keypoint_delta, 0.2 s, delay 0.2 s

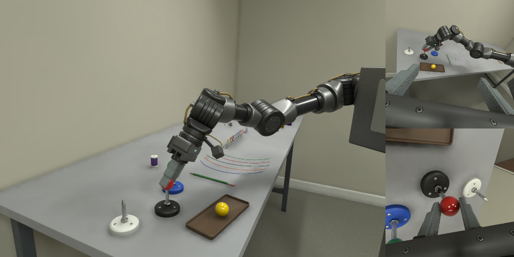R -61 292 609, -48 85 -22, -27 -38 -88, 34. L 334 19 291, -52 30 80, 81 -12 57, 110. Camera 1225, 0 24 97, 100 -1 0

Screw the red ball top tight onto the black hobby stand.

R503501493496496506489500522 L500500500
